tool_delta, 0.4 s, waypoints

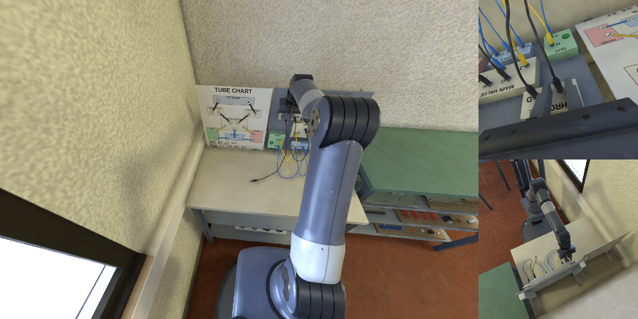R 231 453 674, 5 90 44, -100 1 9, 24. Camera 1486, 0 75 66, 100 0 0

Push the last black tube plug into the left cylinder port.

R502500491500500500501
